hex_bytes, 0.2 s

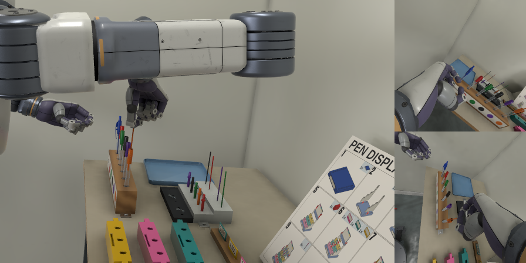R -103 276 1094, -8 99 -6, 32 9 94, 0, tips 17 39 107, 19 52 108, 7 45 63, -11 42 56, -22 42 51. L -254 343 1322, 77 34 -54, -57 0 -82, 3, tips 18 -34 106, 18 -61 108, 6 -43 74, -10 -40 66, -21 -40 59. Camera 1245, 3 23 97, 99 -13 0

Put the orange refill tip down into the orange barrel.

7FD81D917800800800FFF800800800800800800800800800800800800800800800800800800800800800F7F800800800800800800800800800800800800800800800
